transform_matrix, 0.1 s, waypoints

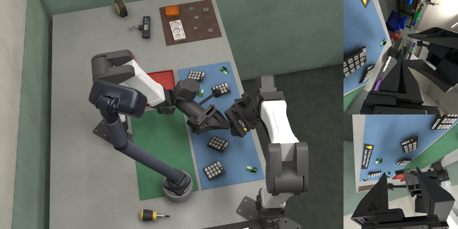R 255 -90 106, -2 64 -77, -98 13 13, 66. L 249 -53 98, -13 -96 -24, 8 -26 96, 1. Camera -444 -389 1316, 43 36 -83, 54 -84 -8
right matrix: -0.180 -0.983 -0.022 0.255 -0.762 0.125 0.636 -0.090 -0.622 0.132 -0.772 0.106; gripper: 0.066
left matrix: 0.987 0.082 -0.135 0.249 -0.110 -0.255 -0.961 -0.053 -0.114 0.963 -0.243 0.098; gripper: 0.001

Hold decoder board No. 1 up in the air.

right matrix: -0.118 -0.992 0.052 0.247 -0.762 0.124 0.636 -0.095 -0.637 0.035 -0.770 0.126
left matrix: 0.995 0.090 -0.047 0.287 -0.023 -0.257 -0.966 -0.039 -0.099 0.962 -0.254 0.101; gripper: 0.000
